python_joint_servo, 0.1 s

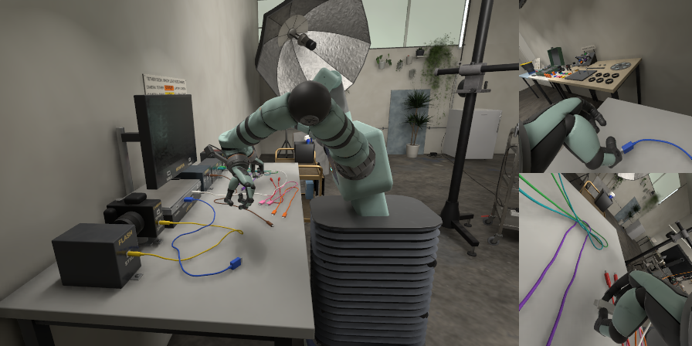R joints 124 56 -114 105 -99 118 -33, 446 -211 35, -9 7 -99, -61 -79 0, 2, tips 11 27 90, 16 45 92, 6 38 53. L joints 150 80 -138 118 -133 136 -29, 440 410 142, 28 41 -87, 82 -57 0, 13, tips 14 -22 90, 14 -57 92, 5 -37 62. Torso joints 133. Base. Camera 306 1062 423, 10 -96 -27, -99 -10 -2
right.servo_j([2.170, 0.984, -1.984, 1.836, -1.728, 2.061, -0.583])
right.gripper.move(0.002)
right.move_thumb(0.011, 0.027, 0.090)
right.move_index(0.016, 0.045, 0.092)
right.move_middle(0.006, 0.038, 0.053)
left.servo_j([2.622, 1.400, -2.403, 2.051, -2.314, 2.381, -0.508])
left.gripper.move(0.013)
left.move_thumb(0.014, -0.022, 0.090)
left.move_index(0.014, -0.057, 0.092)
left.move_middle(0.005, -0.037, 0.062)
torso.move(0.133)
base.move(0.000, 0.000, 0.000)

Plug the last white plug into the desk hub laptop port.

right.servo_j([2.093, 0.986, -1.955, 1.838, -1.694, 2.013, -0.526])
right.gripper.move(0.000)
right.move_thumb(0.019, 0.053, 0.075)
right.move_index(0.022, 0.022, 0.071)
left.servo_j([2.623, 1.401, -2.403, 2.052, -2.315, 2.381, -0.509])
